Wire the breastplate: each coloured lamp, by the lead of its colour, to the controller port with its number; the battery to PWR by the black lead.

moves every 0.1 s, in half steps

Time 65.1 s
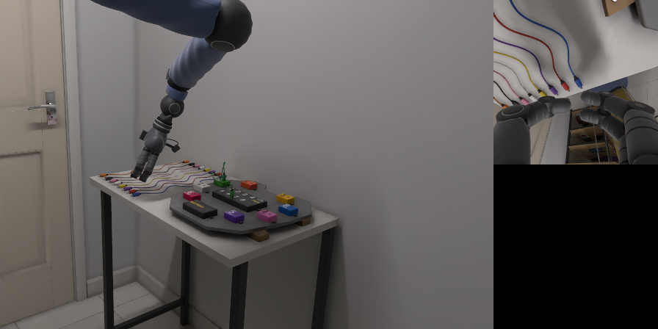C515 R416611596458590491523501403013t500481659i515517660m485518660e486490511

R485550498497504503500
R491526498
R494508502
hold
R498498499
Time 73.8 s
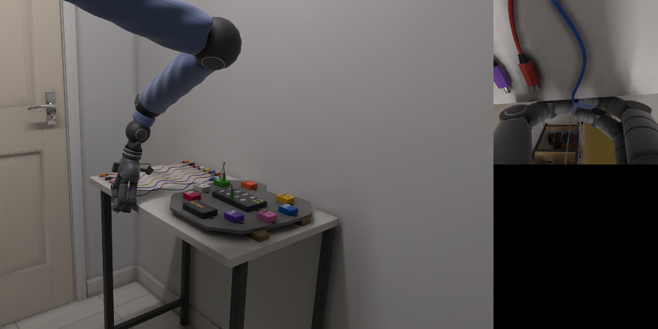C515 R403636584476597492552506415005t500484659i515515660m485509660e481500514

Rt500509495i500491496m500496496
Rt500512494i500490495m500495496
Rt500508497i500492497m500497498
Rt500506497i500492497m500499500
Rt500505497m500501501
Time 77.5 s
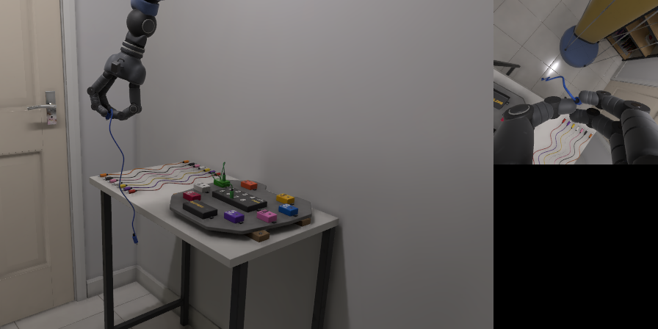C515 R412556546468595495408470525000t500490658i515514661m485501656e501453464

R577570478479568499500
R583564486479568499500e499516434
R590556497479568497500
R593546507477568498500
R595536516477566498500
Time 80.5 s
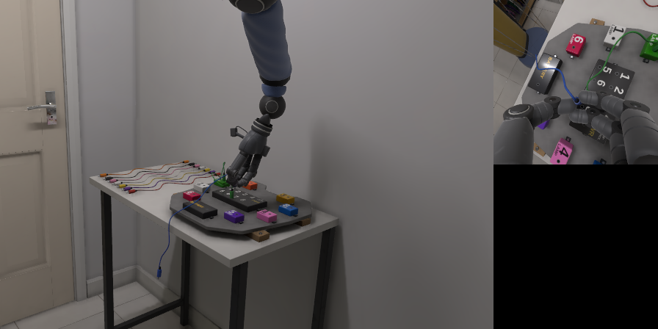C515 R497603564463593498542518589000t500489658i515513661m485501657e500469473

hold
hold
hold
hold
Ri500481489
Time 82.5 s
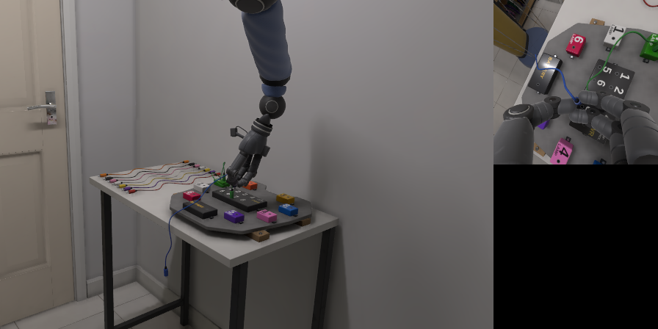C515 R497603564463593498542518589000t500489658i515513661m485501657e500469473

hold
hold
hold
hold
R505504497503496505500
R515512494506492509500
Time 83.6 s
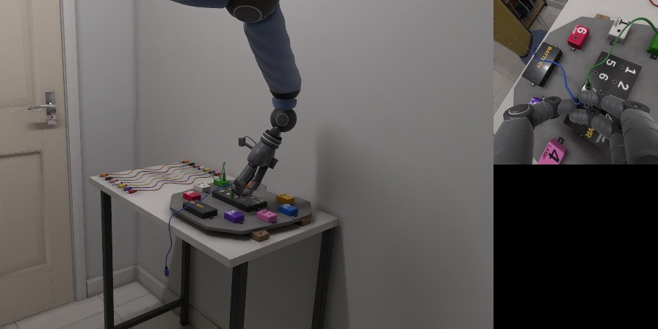C515 R501610563456590500534517592000t500489658i515513661m485501657e499473477

R496510499
R498506499
R498508499
R498508499
R498508499
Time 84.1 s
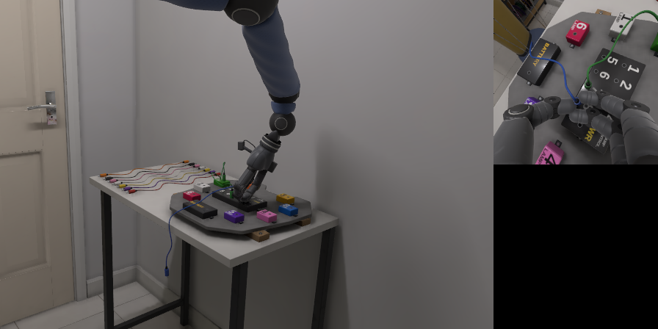C515 R501613563456590500534516592000t500489658i515513660m485501656e498475478

hold
hold
R497502497
hold
hold
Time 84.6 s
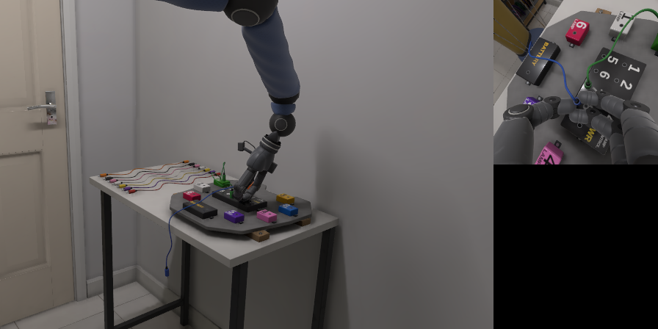C515 R501614563457590500534516592000t500489658i515513660m485501656e498475478

R498504499t500515491i500479488m500493495
R498508499t500521486i500475484m500489492
R498510499t500522485i500474483m500488491
R498508499
R498512499
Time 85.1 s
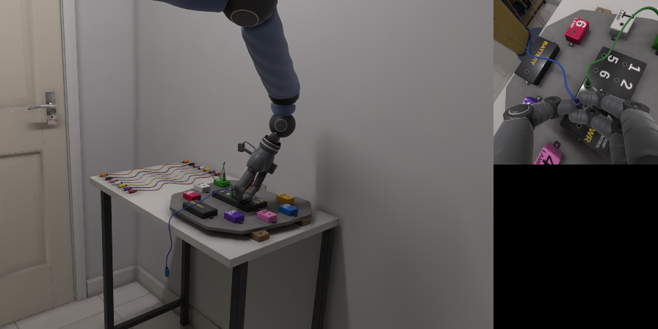C515 R501614564457590501534516593000t500489658i515513660m485500656e498475478

R498514499
Rt500524482i500476487
hold
hold
R499516498500500492500
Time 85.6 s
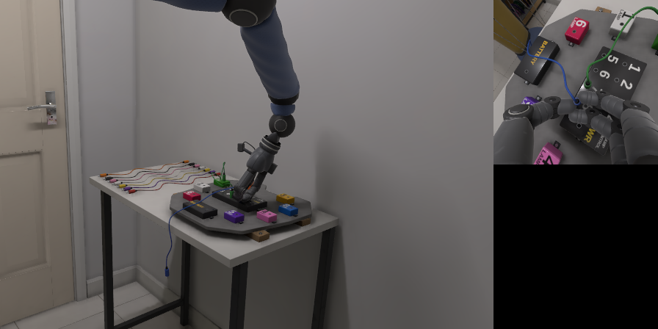C515 R501614564457590501534515593000t500489658i515513660m485500656e498476478

R499518498500500484500
R499518498499500482500
R502520499500502485500
R502520499499502488500e499498504
R502520499499500490500e500500506
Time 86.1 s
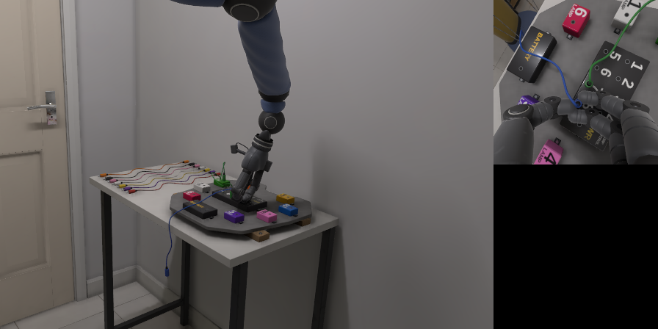C515 R501615563470595501536510593000t500490657i515512659m485499656e499474474

R502520501500500492500
hold
hold
R504522501
R504526501500500500500
R504528499
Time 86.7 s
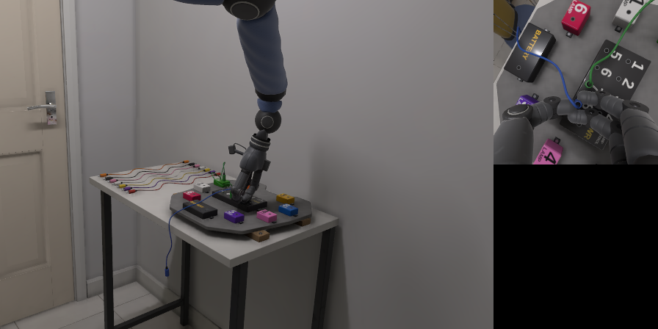C515 R501616563473596502536508593000t500489656i515512659m485498655e499473473

R504530499500500500500
hold
hold
R502518499
R498506499500500500500t500523485m500490494
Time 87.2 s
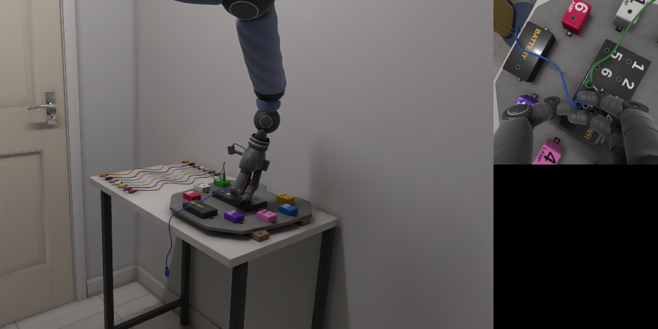C515 R501616563474597502536508593000t500490656i515512659m485498655e499473473

R498498499m500490493
R498494499
R498492501t500523484
R498492501
R498492501
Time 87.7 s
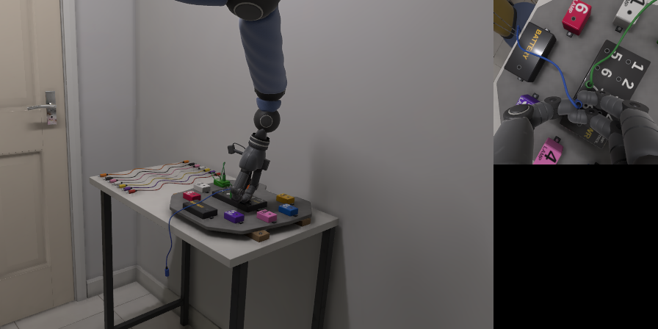C515 R501615563474597502536508593000t500490657i515512660m485499656e499472471

hold
Rt500523483i500475485m500489492
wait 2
Rt500512492i500486493m500494496
Rt500499500i500499500m500499500
Rt500498500i500501500m500501500
Rt500497500i500502500m500503500
Rt500497499i500503499m500504499
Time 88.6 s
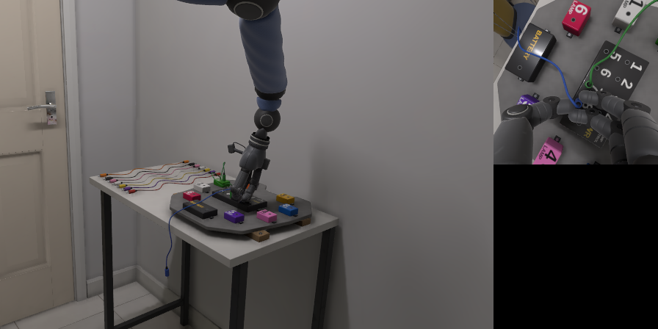C515 R501615563474597502536508593000t500488658i515514662m485500657e499472471

Rt500494500i500507499m500513501
Rm500514502
Ri500504499m500512503
Ri500498499m500507502
Rm500505502
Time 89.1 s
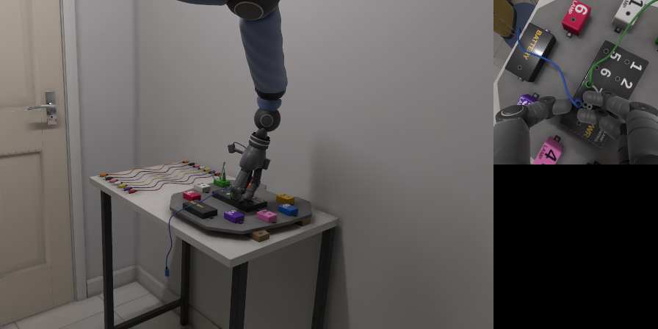C515 R502615563474597502536508593012t500482658i515520660m485514658e499472471

Ri500497500m500505502
Rm500504502
Rm500504503
Rm500504503
hold
R496488499m500505503
R496468499m500505503
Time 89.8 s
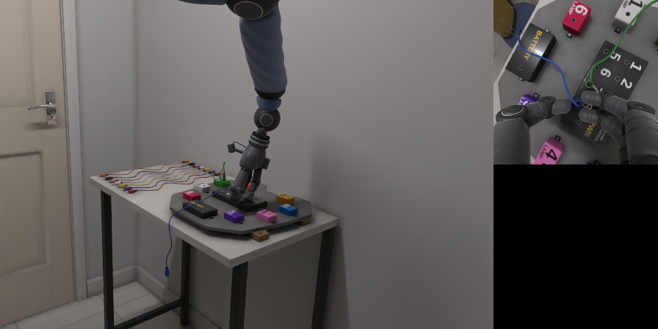C515 R501614563474597502536508593013t500482658i515517660m485518660e500472471

R500436500m500502501
R508400500m500498499e506462484
R496390491503488497500e507454471
R467400478511464493500e506456451
R441428464513444488500
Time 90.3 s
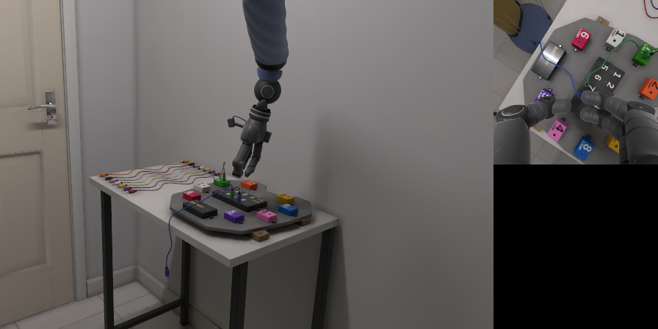C515 R500592562477597503525503597013t500482658i515517660m485518661e501462461

R427458457514432484500
R421480459516426481500
R421496461516424481500
R424504462511422480500e498496469
R426508462509422479500e498496478
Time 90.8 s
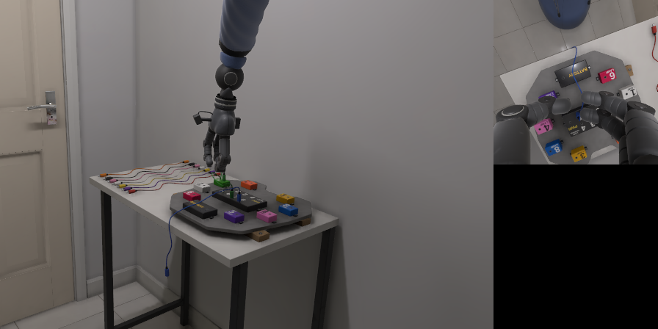C515 R482588551491599506461491591013t500482658i515517660m485518661e500459447

R428510463507420478500e499500482
R430514462505420478500e499506488
R428514463502420477500
R428514463500422475500
R430516462498420476500
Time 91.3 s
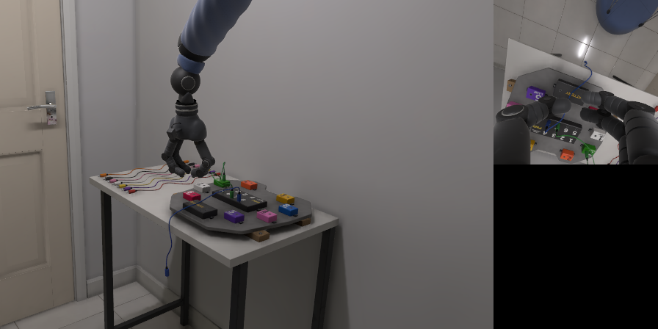C515 R464591542507599509409503542013t500482658i515517660m485518661e500460446

R433520464495420474500e501512520
R435526465491422473500e504514538
R438536467489422474500e500524548
R444548469487422474500e496532557
R454560473485424473500e496540565
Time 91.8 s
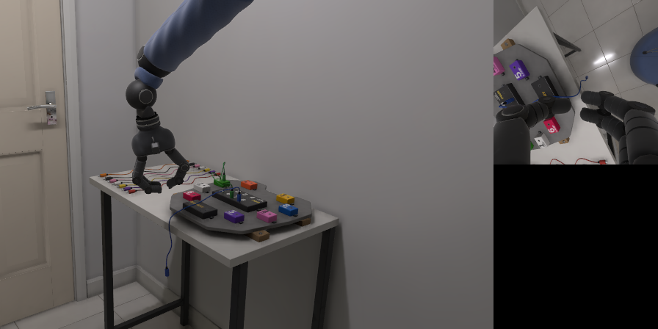C515 R450599534521597512405523478013t500482658i515517660m485518661e501465458

R464566481482426472500e493548574
R473574484480426472500e488550573
R482582488478426471500
R489584490476428471500
R492590494474432472500
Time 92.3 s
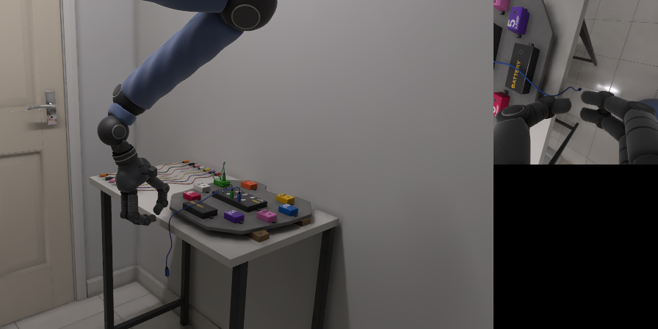C515 R444621530538591515455532417013t500482658i515517660m485518661e497479480

R494596493474436472500e470560582
R495604495478450479500e468556575
R497614497486470487500e469556556
R497616497495486495500e476560519
R498604499499496498500e486566477
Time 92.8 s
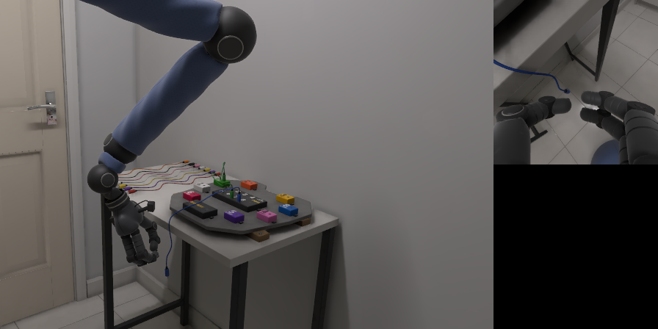C515 R443647530546587516493521403013t500482658i515517660m485518661e489497497

R498580499e493560450
R499554498e497540451
R498528501e500518469
Re503500487
hold
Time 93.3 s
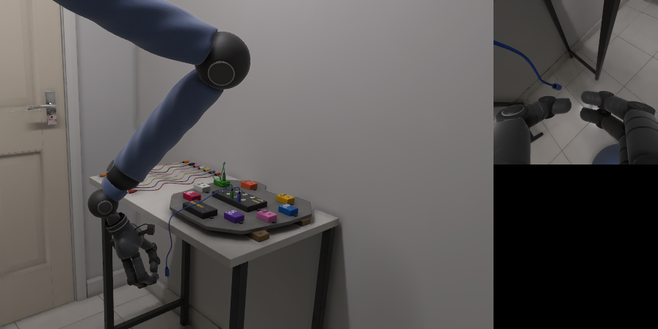C515 R443664529547587516494521402013t500482658i515517660m485518661e487508488

hold
hold
hold
R501500510501506502500e500512477
R502504524502512501500e497526466
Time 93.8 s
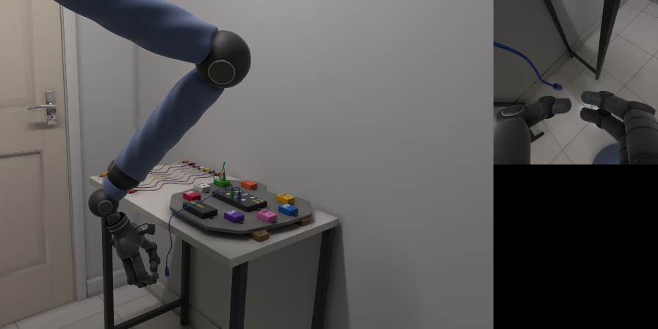C515 R444663530546587516493522403013t500482658i515517660m485518661e487508487

R504506532503518503500e491532475
R505504536503520503500
R509506535503518503500
R512506530502512501500
R516504523502506499500
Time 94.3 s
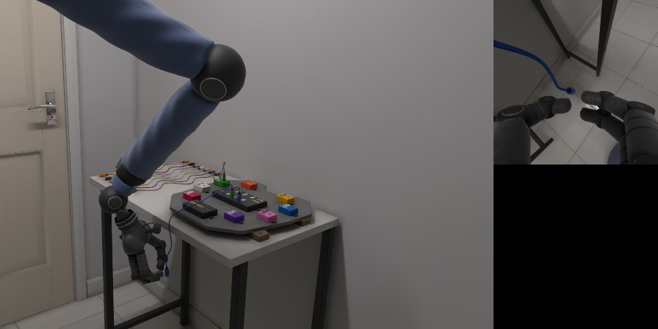C515 R446666538545588511478523405013t500482658i515517660m485518661e485515484

R520502513
R519500508
R511498503
R504498501
hold
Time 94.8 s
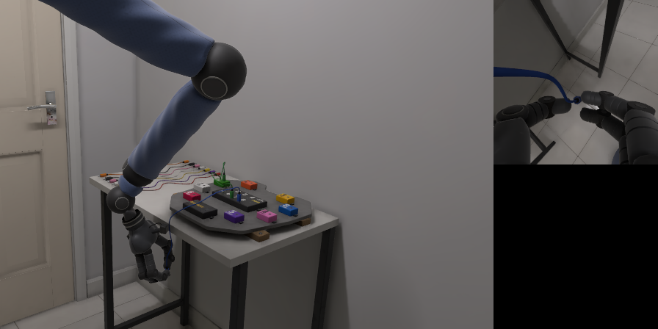C515 R451667541546588511477524406013t500482658i515517660m485518661e485514485

hold
hold
Rt500504500i500495500m500494499
hold
Rt500504500i500495500m500495500
Rt500503500i500498500m500495500
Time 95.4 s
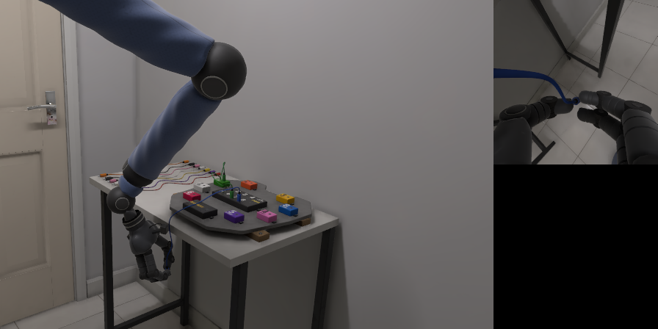C515 R451667541546588511477524406006t500485658i515514660m485513660e485514485

Rt500498500i500500499m500495500
Ri500500499m500495500
Rt500502498i500497498m500499499
Rt500509495i500492496m500496496
Rt500515492i500488494m500492494
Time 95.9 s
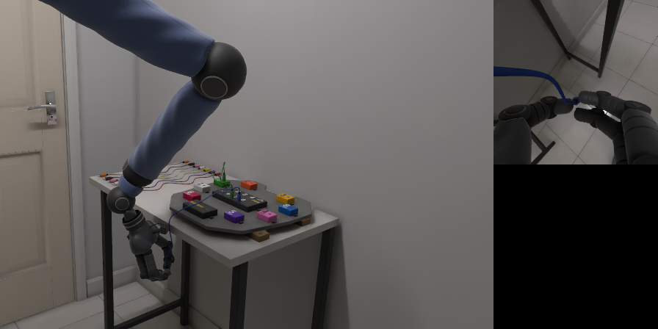C515 R451667541546588511477524406002t500486657i515513660m485508659e485514485

Rt500514493i500487494m500491495
Ri500486493
Ri500484493
Rt500512493i500483492m500496498
hold
hold
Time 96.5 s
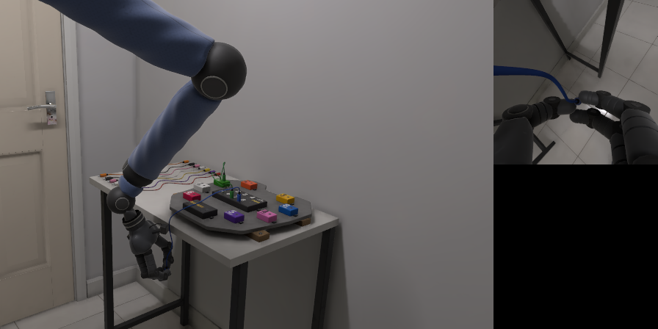C515 R451667541546588511477524406000t500489657i515513660m485501656e485514485

R484486488
R468472473
R452446459
R447418454500500500500
R463388468500498506500e525458460
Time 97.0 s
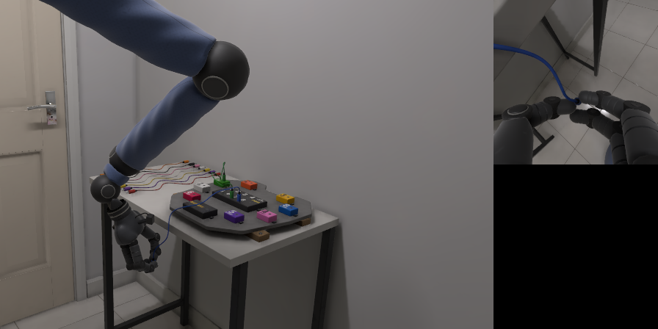C515 R441654532545589512477524406000t500489657i515513660m485501656e487513479

R482370488499494513500e539424451
R498360501498490517500t500512494i500482491m500496498e547400434
R502358501499486521500
R512360505499484521500
R523360510501480520500
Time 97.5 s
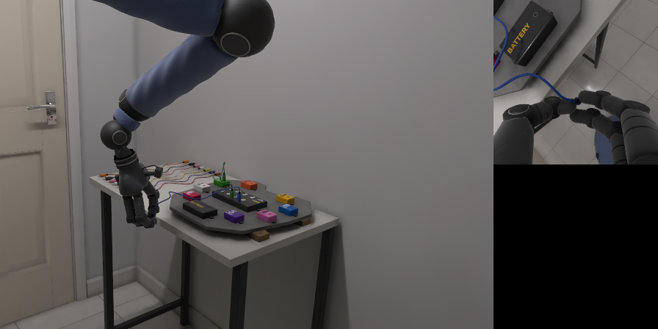C515 R442619533528595516485521403000t500489658i515513661m485501656e496490461

R536364518501478518500
R545368521502478516500
R559376528503476512500
R577388532504476507500
R596414537504476501500t500512493i500482489m500495497
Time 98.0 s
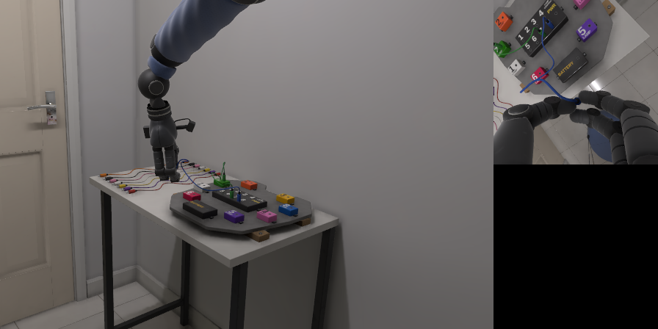C515 R457588539515596522503522403000t500489658i515513661m485501656e498468434

R612440541505476497500
R621464543504474491500
R627480543505476486500e496478476
R627492543504476482500e499488488
R629492543505476478500e498494494
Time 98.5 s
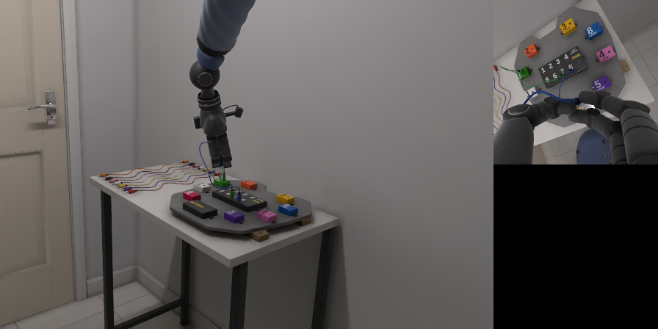C515 R490582550518594528527523406000t500489658i515513661m485501656e497462426

R628494539502478477500
R629494541502480477500
R628498537503480479500
R630508530503480479500t500514491i500483492
R619532512502484485500
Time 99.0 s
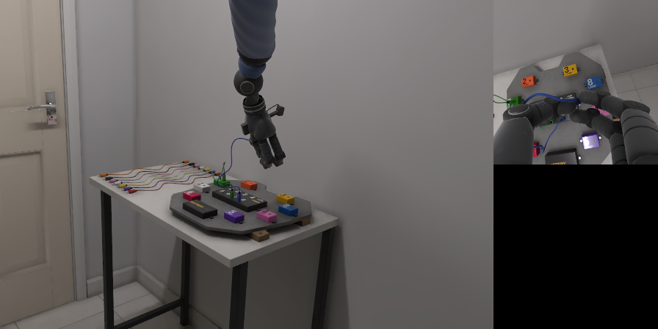C515 R524583560528590534547518414000t500490658i515513661m485501656e497463428

R605558497502486491500
R576578488501492496500
R547582490501496498500
R521566492
R507544496
